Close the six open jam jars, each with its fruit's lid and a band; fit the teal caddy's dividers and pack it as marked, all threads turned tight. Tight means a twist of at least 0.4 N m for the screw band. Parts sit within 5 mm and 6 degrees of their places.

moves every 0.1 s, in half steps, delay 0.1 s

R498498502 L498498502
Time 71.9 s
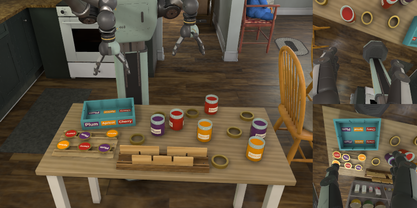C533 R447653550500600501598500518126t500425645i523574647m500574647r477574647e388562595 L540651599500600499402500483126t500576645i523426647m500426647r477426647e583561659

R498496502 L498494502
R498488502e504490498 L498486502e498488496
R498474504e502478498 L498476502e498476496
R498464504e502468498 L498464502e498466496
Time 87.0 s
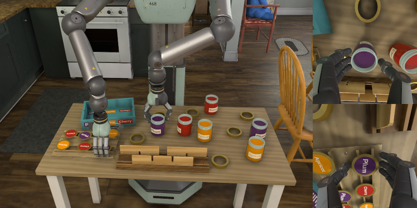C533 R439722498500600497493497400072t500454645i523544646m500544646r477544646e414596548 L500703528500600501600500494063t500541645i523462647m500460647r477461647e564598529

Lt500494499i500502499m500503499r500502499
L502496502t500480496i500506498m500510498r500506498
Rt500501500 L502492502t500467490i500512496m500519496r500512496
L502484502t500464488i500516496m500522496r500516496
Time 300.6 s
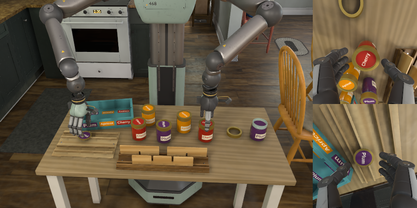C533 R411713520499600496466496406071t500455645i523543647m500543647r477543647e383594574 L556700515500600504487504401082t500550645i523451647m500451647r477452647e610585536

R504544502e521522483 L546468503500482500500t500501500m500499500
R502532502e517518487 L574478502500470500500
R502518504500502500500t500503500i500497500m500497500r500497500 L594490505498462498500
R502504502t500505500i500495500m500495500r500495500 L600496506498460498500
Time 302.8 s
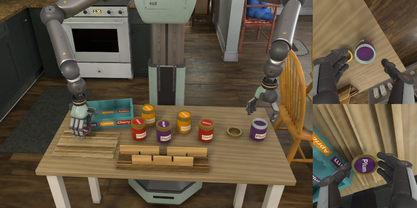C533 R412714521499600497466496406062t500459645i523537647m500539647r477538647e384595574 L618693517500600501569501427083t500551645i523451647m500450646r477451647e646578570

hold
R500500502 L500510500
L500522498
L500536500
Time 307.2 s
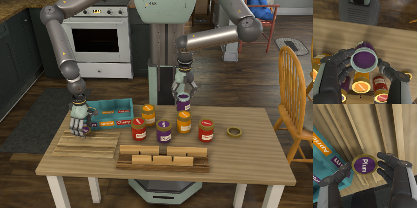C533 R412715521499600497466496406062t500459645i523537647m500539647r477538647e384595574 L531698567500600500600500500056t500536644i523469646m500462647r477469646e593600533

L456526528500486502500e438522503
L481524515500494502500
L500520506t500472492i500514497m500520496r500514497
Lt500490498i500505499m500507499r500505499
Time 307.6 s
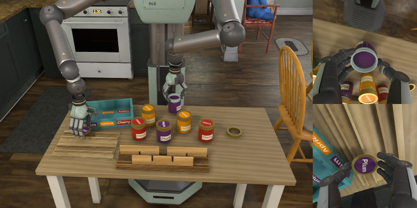C533 R412715521499600497466496406062t500459645i523537647m500539647r477538647e384595574 L522703572500600500600500508056t500536644i523469646m500462647r477469646e577604532

L502498502500500500500t500501500i500499500m500499500r500499500
hold
Li500499500m500499500r500499500
Lt500499500i500499500m500499500r500499500
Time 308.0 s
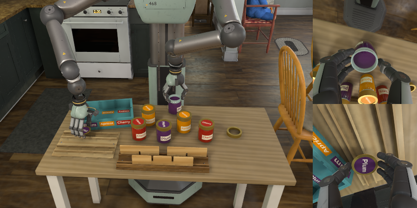C533 R412715521499600497466496406062t500459645i523537647m500539647r477538647e384595574 L522704572500600500600500508061t500539645i523467646m500460647r477468646e577605532

Lt500502500i500497500m500497500r500497500
Lt500506500i500490500m500493500r500490500
Lt500511500i500485500m500491500r500484500
Lt500508500i500489500m500494500r500489500
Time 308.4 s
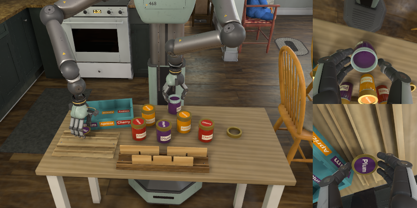C533 R412715521499600497466496406062t500459645i523537647m500539647r477538647e384595574 L522704572500600500600500508068t500542645i523462646m500456647r477462646e577605532

Lt500504500i500495500m500498500r500495500
R502494502 L502496502m500501500
R508480504500498500500 L502482502m500502500
R518466509500494500500 L506468498t500502500i500498500m500501500r500498500
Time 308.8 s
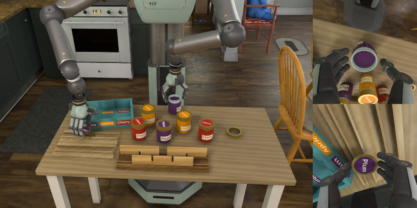C533 R412714521499600497466497406062t500459645i523537647m500539647r477538647e384595574 L522703572500600500600500508077t500547645i523454647m500452647r477454646e577605532

R545458521500484500500 L523464487500496500500t500505500i500496500m500497500r500496500
R572458534500476502500 L543470476500492500500m500497500
R590464539500472502500e509490482 L568482460498488502500
R596474543502470500500e518494473 L585494447500486502500
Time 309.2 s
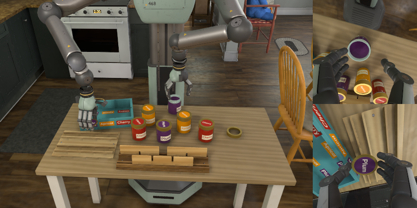C533 R423706526499600496479496402062t500459645i523537647m500539647r477538647e383592574 L528696568500600500599500512082t500551645i523451647m500451647r477451647e583599531

R598480543502468500500e524504471 L591500441500486502500
R598482543500468500500e530508468 L589504443500486502500
R596482545500468500500e534508462 L589504443500486500500
R596482545500468500500e542510456 L589502443500486500500
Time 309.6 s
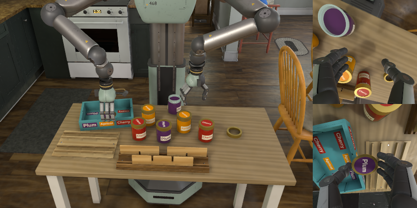C533 R444701535500600497503497400062t500459645i523537647m500539647r477538647e387592569 L548697555499600500597501523083t500552645i523450647m500450647r477451646e609592538

R596480545502466500500e551512453 L589502441498486502500
R596480545502468500500e557510451 L589504441498486502500
R596482543500468500500e565510450 L589504443500486502500
R594482543500468500500 L587502441500484500500
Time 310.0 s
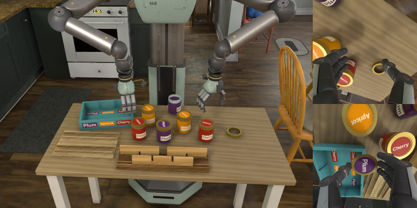C533 R466697544501600497527497404062t500459645i523537647m500539647r477538647e398594559 L568698542498600499594502533083t500552645i523450647m500450647r477451646e629585550

R594482543500468500500 L587506441500484500500
R596480545500468500500e597494443 L583514443498486502500
R596480545500468500500e605482444 L575534450498488502500e513500515
R594482543500468500500e611474450 L558552463500490500500
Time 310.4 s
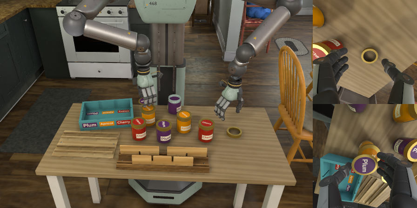C533 R487693553501600497550497413062t500459645i523537647m500539647r477538647e416595547 L587701528497600498590504543083t500552645i523450647m500450647r477451646e638582560

R594482545500468500500e614474458 L531550478
R590484543500468500500e612488474 L508538494
R588496543500470500500e607498486 L500518502
R580508540500472498500e605492494
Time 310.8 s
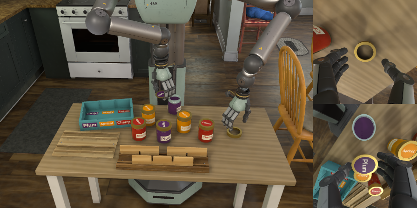C533 R508690562502600498570497428062t500459645i523537647m500539647r477538647e441591538 L594711524497600499589503546084t500552645i523450647m500450647r477451646e637585559

R553520527500482498500e570494498
R523524511500492498500
R504516504500498500500
hold
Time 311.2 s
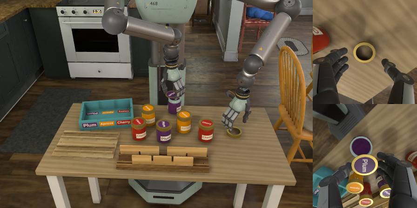C533 R518694567503600498577497437062t500459645i523537647m500539647r477538647e457591538 L594711524497600499589503546084t500552645i523450647m500450647r477451646e637586558

hold
hold
R507506516496500500500 L498510504
R514514529494500502500 L496524504
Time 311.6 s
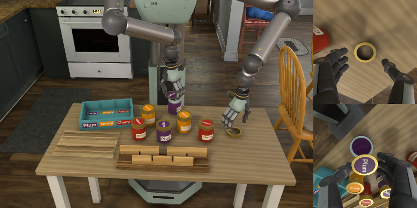C533 R518695567502600497577496437062t500459645i523537647m500539647r477538647e457591538 L593711524497600499589503546084t500552645i523450647m500450647r477451646e637586558

R520524537492500504500 L496540502
R520532539492500504500 L498548502t500496500i500502500m500501500r500502500
R513530527 L498540502t500492500i500505500m500505500r500506500
R503522510 L498524502t500489500i500509500m500508500r500509500
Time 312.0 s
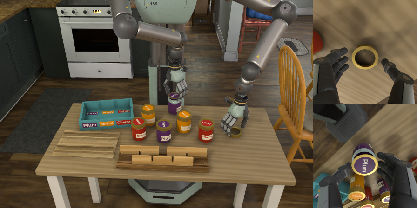C533 R522701574500600492578495437062t500459645i523537647m500539647r477538647e467597540 L593720524497600499589503546082t500550645i523451646m500451647r477451646e634591556

R496510504t500501500m500499500 L496508502t500490500i500511500m500511500r500511500
R496502502498500500500t500499500m500501500 Li500512500m500512500r500511500
Ri500501500r500501500 Lt500507500i500512500m500499500r500512500
R500498502t500498500i500502500m500501500r500502500 Lt500495500i500502500m500503500r500502500
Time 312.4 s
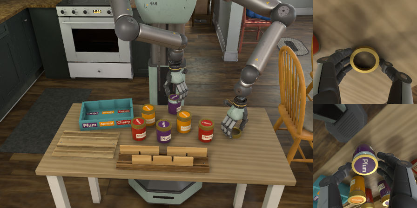C533 R522703575500600491578495437063t500459645i523537647m500540647r477538647e469599542 L593722524497600499589503546068t500543645i523463647m500458647r477463647e632593556

Rt500498500m500502500 L500492502t500478497i500505499m500509499r500505499
Rt500496500i500504500m500504500r500504500 L500484502t500463491i500510498m500517498r500510498
Ri500505500r500505500 L500472502t500462489i500516497m500521497r500516497
L498466502t500462488i500520496m500526496r500521496
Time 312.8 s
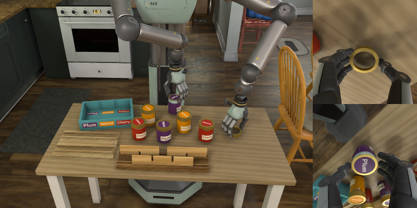C533 R522703574500600491578495437068t500457645i523540647m500542647r477540647e469599542 L593720524497600499589503546065t500540645i523465646m500457647r477464647e633592556

Ri500503500 L498470502
L498480502
L498488502
hold
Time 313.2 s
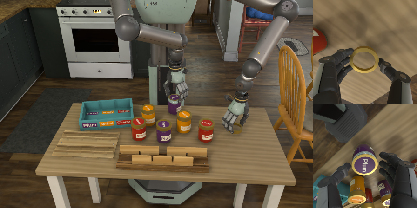C533 R522703575500600491578495437071t500455645i523544647m500544647r477543647e469599542 L593715524497600498589503546065t500540645i523465646m500457647r477464647e635589558

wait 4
R498498502 L498498502
hold
hold
R496488502500502498500 L496482502
R494478504496506494500 L490462507e508478502
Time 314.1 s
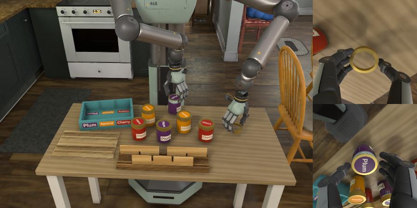C533 R522703574500600491578495437071t500455645i523544647m500544647r477543647e469599542 L593715524497600499589503546065t500540645i523465646m500457647r477464647e635589558

R490484507489520479500 L471444520500496500500e510474505
R485496513484536465500t500498500i500502500m500502500r500502500e430532502 L454436534500494500500e510476503
R483500515486536461500t500495500i500505500m500505500r500505500e405558515 L448452537
R483502513490530465500t500491500i500508500m500508500r500509500e399560522 L450476535500496500500
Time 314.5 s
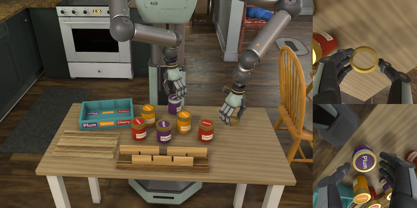C533 R521700575512598483565480427072t500455645i523544647m500544647r477544647e461601541 L587705528497600498587504548065t500540645i523465646m500457647r477464647e638584559

R487504509492526469500t500491500i500508500m500508500r500508500e400548527 L454488532500494500500
R491502510492526471500m500506500r500506500e407530523 L458492530
R494500508493520478500e437502509 L469494524500498500500
R494500506497512484500e474474491 L477494517500498500500
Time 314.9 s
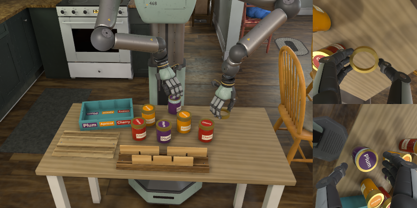C533 R519701577530591472541461418088t500446645i523552647m500552647r477552647e440612547 L577701535497600498586504551065t500540645i523465646m500457647r477464647e636584557

R498500506499508486500 L481496513500498500500
R496500506499508486500 L481496513500498500500
R498500506499508486500e509474486 L481496513500498500500
R498498506499510486500e480504505 L481496513500498500500
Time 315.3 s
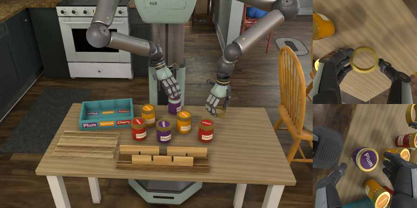C533 R518701578537587467530456415091t500445645i523553647m500553647r477553647e440606544 L573700538497600498585504552065t500540645i523465646m500457647r477464647e634585555

R501498510501510484500e442546535 L481496515
R498498504499508484500e408578569 L481496515500498500500
R490500499497510486500e418574574 L481496515
R490500499497510486500e455550554 L481494515500498500500
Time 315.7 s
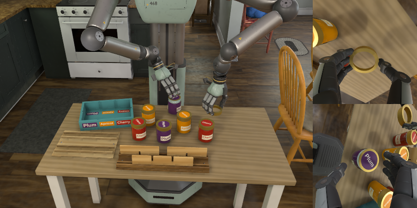C533 R518701579543583465520454414091t500445645i523553647m500553647r477554647e428615552 L569700540497600498584504554065t500540645i523465646m500457647r477464647e632586553

R494502504497516474500e461552560 L469494522500496500500
R492504506498526456500e437564595 L448494537500494500500
R482506507499532444500e417562626 L429490548500494498500
R475508511502534434500e410546639 L417486557500492498500
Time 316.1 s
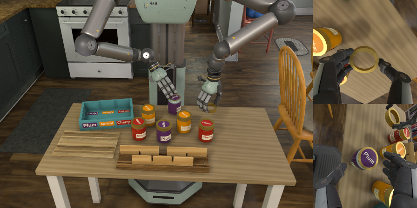C533 R516702579553574458499451413091t500445645i523553647m500553647r477554647e416627567 L562699545496600498583504556065t500540645i523465646m500457647r477464647e627588549

R475510513504532426500e426534640 L410486561500492500500
R479518513508528422500e451528633 L410488561500492500500
R481528513510522420500e479532627 L412488561500490500500
R481544513512516423500e516542603 L417488559500490500500
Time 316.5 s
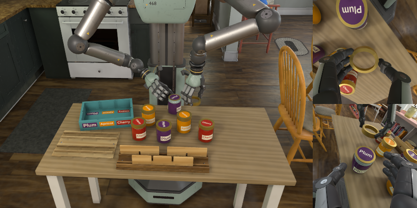C533 R512704581572542445456466417091t500445645i523553647m500553647r477554647e401636597 L543696558497600498579503561065t500540645i523465646m500457647r477464647e609594538

R483556513514510433500e547550589 L423488556500492500500e374514465
R491550510508504456500e548540567 L442490541500494500500e393494472
R496538508503500480500e536526540 L465494526500496500500e431492484
R500520502 L485498513
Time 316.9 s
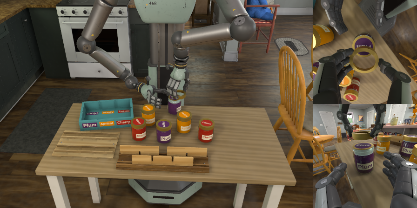C533 R508713583580510441440498420091t500445645i523553647m500553647r477554647e408645616 L526694569497600498576504565065t500540645i523465646m500457647r477464647e583597530

R504506500
hold
hold
hold
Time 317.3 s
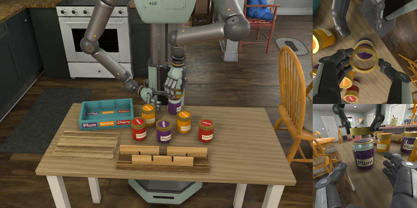C533 R508716584580508441441500420091t500445645i523553647m500553647r477554647e410647618 L524694571497600498575503566065t500540645i523465646m500457647r477464647e579597530

L500498502
L502498502
R502500500
hold
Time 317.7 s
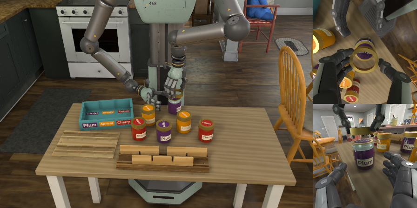C533 R508716584580509441441500420091t500445645i523553647m500553647r477554647e410647618 L524694571497600498575503566065t500540645i523465646m500457647r477464647e579597530

hold
hold
R508500498
R516500493 L502500502
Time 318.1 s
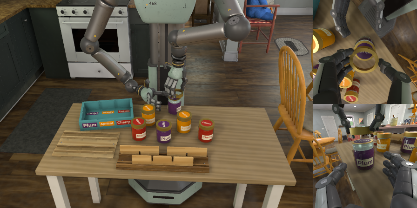C533 R509716583580509441441500420091t500445645i523553647m500553647r477554647e410647618 L524694571497600498575503566065t500540645i523465646m500457647r477464647e580597530

R529502486
R537502478
R541502474
R539504474
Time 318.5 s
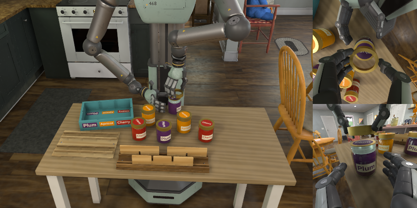C533 R515717579580508441441500420091t500445645i523553647m500553647r477554647e414648617 L524694571497600498575503566065t500540645i523465646m500457647r477464647e580597530

R529502482
R519500489t500504500i500498500m500498500r500499500
R512500495t500507500i500495500m500495500r500495500 L500498502
R510500497t500510500i500492500m500492500r500492500
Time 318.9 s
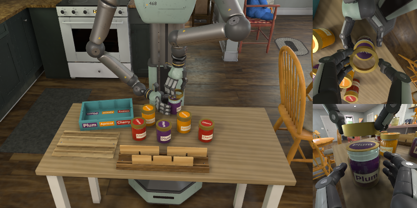C533 R521717575580509441440500420089t500446645i523552647m500553647r477553647e418650615 L524694571497600498575503566065t500540645i523465646m500457647r477464647e580597530

R506500498t500510500i500490500m500490500r500489500
Ri500489500m500489500r500489500
Rt500505500i500488500m500488500r500488500
Rt500505500i500488500m500488500r500493500
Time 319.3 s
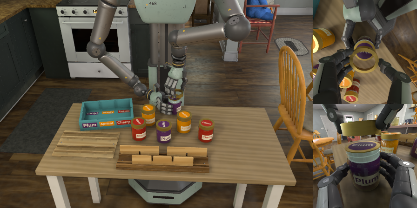C533 R522718575580509441440500420068t500456645i523541647m500542647r477542647e419651614 L524694571497600498575503566065t500540645i523465646m500457647r477464647e580597530

Rt500501500i500499500m500499500r500498500
Rt500518498i500494499m500494499r500493499
Rt500533493i500488498m500488498r500486498
Rt500536491i500484497m500484497r500484497
Rt500538489i500479496m500478496r500478496
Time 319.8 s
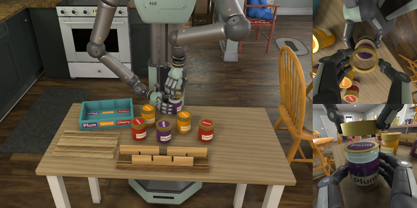C533 R522718575580509441441500420064t500457645i523538647m500539647r477539647e419651614 L524694571497600498575503566065t500540645i523465646m500457647r477464647e580597530

Ri500478496r500477496
L500500502
L496510508
L493520514
L493526516
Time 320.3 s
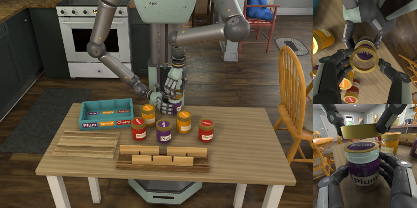C533 R522718575580509441441500420063t500457645i523538647m500538647r477539647e419651614 L524696572497600498575503566065t500540645i523465646m500457647r477464647e579598530

L493526512
L496522508
L500516502
L502508502
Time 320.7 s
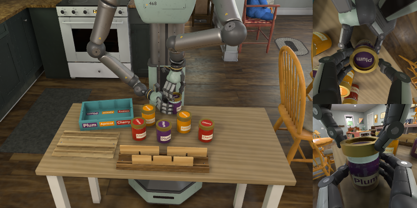C533 R522718575580509441441500420063t500457645i523538647m500538647r477539647e419651614 L522701573497600498575503566065t500540645i523465646m500457647r477464647e577603532

hold
hold
L502504500500524498500
L504504498500550498500
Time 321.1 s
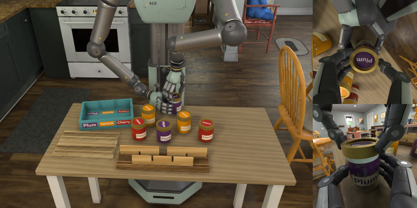C533 R522718575580509441441500420063t500457645i523537647m500538647r477539647e419651614 L522701574497600498576504564065t500540645i523465646m500457647r477464647e578604532

L504504498500578500500e496478492
L504504500500596500500
L502504498500606500500
L502504500500606498500e485474489
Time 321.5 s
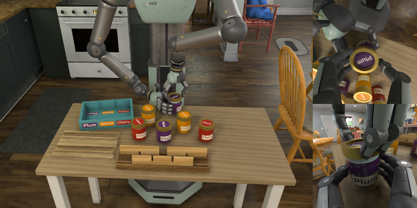C533 R522718575580509441440500420063t500457645i523537647m500538647r477539647e419651614 L522701573496600499600504509065t500540644i523465646m500457647r477464647e577600530

L500504500500606500500
L500504500500608500500e478472491
L500504502500608500500
L500504502500608498500e486494497
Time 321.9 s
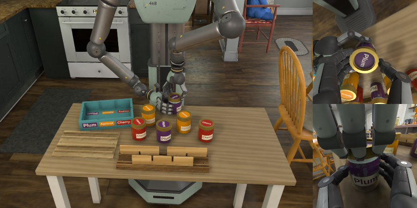C533 R522718575580509441440500420063t500457645i523537647m500538647r477539647e419651614 L522701573496600502576504435065t500540644i523465646m500457647r477464647e574594528

L500504504500608498500
L500504504500608500500
L500504504500606500500e488502499
L500504504500606500500
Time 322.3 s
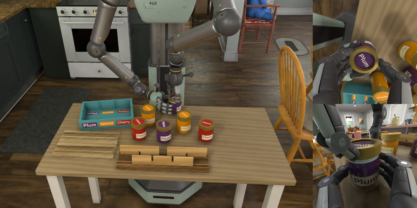C533 R522718575580509441440500420063t500457645i523537647m500538647r477539647e419650614 L522702572499600503506503400065t500540644i523466646m500457647r477464647e569591527

L500504506500608500500
L500504506500608500500e482502501
L502504506500606500500
L504504506500608500500e480498501
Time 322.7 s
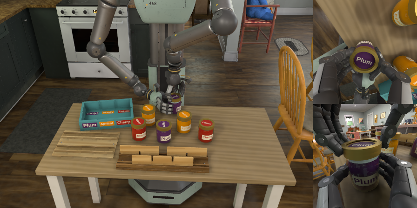C533 R522718575580509441440500420063t500457645i523537647m500538647r477539647e419651614 L521702573502600503433503426065t500540644i523466646m500457647r477464647e566590527

L504504506500608498500e488508501
L504504506500608498500
L506504506500608500500e496510504
L506504506502608500500
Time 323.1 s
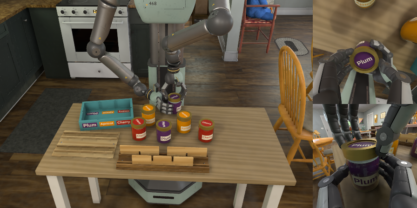C533 R522718575580509441440500420063t500457645i523537647m500538647r477539647e419651614 L521702573504600500400504497065t500540644i523466646m500457647r477464647e561590528

L508504506502606500500e500508504
L508504506500606500500e504510502
L508504506500608500500e510514503
L508504504500606498500t500471493i500514497m500520497r500516497e512512501
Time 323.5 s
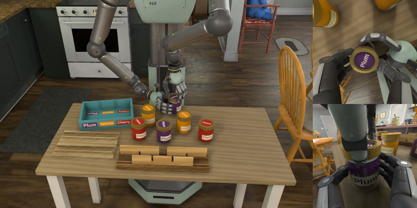C533 R522718575580509441440500420063t500457645i523537647m500538647r477539647e419651614 L521702573502600497428504569065t500540644i523466646m500457647r477464647e561591528

L508504504502588498500t500490499i500505500m500507500r500505500e506500498
L508504502502564500500t500501500i500499500m500499500r500499500
L508502502500536500500
L508500502i500499500m500499500r500499500
